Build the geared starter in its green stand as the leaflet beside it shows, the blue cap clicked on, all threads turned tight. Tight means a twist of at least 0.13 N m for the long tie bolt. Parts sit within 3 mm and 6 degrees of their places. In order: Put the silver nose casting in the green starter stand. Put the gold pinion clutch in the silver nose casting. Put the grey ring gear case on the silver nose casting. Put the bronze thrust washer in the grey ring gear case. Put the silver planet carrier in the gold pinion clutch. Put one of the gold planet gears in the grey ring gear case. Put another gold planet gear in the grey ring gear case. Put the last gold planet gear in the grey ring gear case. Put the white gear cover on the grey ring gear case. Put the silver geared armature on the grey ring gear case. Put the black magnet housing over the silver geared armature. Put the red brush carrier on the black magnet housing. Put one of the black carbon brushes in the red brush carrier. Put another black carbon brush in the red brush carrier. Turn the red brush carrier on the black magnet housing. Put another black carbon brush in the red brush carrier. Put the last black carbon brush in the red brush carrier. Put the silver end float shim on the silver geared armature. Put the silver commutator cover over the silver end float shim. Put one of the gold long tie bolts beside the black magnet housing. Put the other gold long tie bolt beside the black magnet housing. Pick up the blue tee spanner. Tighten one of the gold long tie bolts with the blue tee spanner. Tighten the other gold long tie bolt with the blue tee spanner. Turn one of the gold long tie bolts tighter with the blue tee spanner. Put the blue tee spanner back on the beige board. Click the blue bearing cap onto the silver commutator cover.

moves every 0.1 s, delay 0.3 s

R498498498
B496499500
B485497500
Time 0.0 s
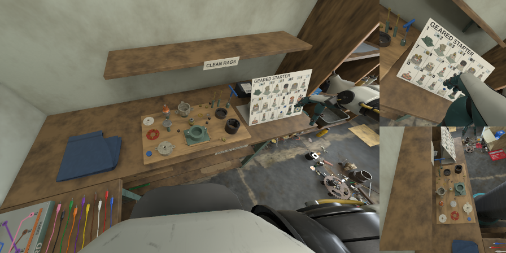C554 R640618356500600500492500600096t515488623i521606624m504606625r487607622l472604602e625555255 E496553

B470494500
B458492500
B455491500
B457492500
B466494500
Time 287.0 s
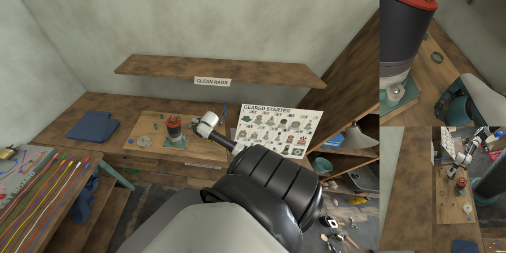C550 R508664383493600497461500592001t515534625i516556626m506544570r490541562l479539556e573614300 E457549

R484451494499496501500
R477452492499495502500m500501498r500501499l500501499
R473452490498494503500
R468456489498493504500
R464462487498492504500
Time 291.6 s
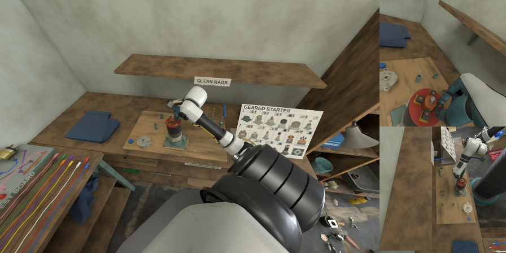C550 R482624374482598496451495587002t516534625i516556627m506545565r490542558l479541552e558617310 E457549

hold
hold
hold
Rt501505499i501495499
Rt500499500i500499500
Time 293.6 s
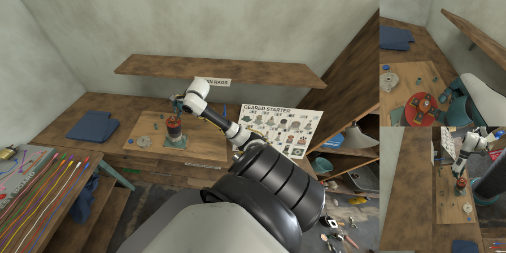C550 R483617375483598495445495584008t515531625i515563625m506544573r490541565l478540558e564608317 E457549

Rl500500501
Rt500495501i499506502
Rt500483502i499520502
Rt500468501i499532500
Rt500464498i500534497l501499500
Rt501474496
Rt500487497
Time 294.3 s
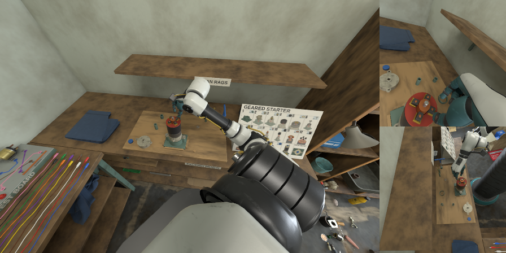C550 R483617375483598495445495584025t515520626i515577627m507543574r490540566l478540559e564608317 E457549

hold
hold
hold
R509515508500499498500t500505501i500491501
R519532516501498497500t500511501i500484499
R526542521502497496500t500514501i500485496
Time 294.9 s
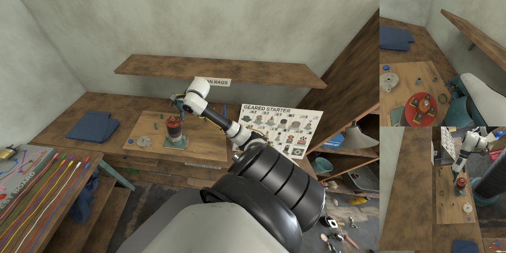C550 R483617375483598495445495584071t515488623i515605624m506543574r490540566l479539559e564608317 E457549

R526541520502497496500t500512497i500486486
R526542520502497496500t500511492i501488485
R525541520502498496500t501513483i502490489
R524541520502498496500i502491496
R525541520502498496500t501511491i501498499
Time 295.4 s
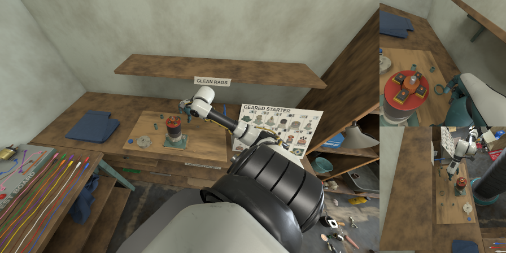C550 R493634383489599496442497581043t515505623i515582615m506543574r490540566l479539559e573604315 E457549

R525541520502497496500t500504499i500498499
R526541520502497495500t500508498i501490496m500500498r500501498l500500499
R525541520502498495500t500503499i500497500m500500501r500501500l500500501
R523538518502498496500m500500501
R515524511t500501499i500499500m500500501l500501500
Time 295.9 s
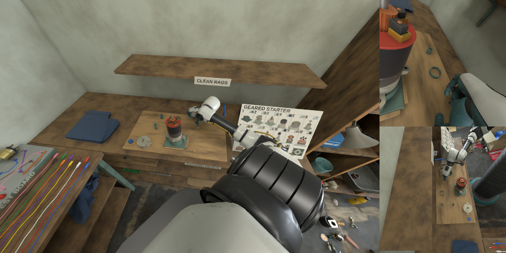C550 R507656394495600498438499578023t516520608i517572607m506543574r490540566l479539559e572607311 E457549

R506508504t501500500i500501501l500500499
hold
hold
Ri500501500l500500501
hold
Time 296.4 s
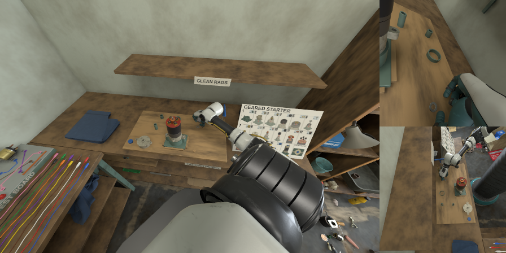C550 R515669400500600500436500577018t517523606i517569608m506543574r490541566l479539559e567611311 E457549

R499500499
R499510499
R499520499500500499500
R499524499
R498518499
R499510499
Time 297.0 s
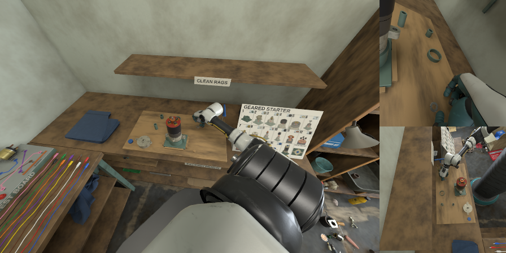C550 R515670400500600500436500577019t517523607i517570608m506543574r490541566l479539560e566612311 E457549

hold
Rt499500500
hold
hold
Rt501505500i500496501
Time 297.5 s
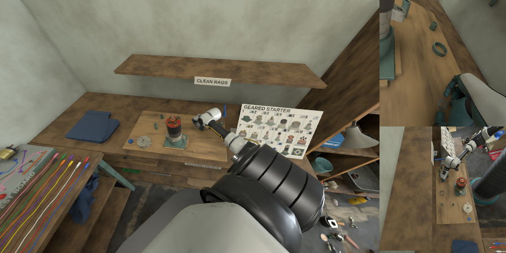C550 R514678400500600500436500577019t517523607i517570607m506543574r490541566l479539560e561615310 E457549

Rt501505500
Ri500495500
Rt500502500i501495500
Ri501495500
Rt500497500i501495500
Ri500495500
Ri500495500
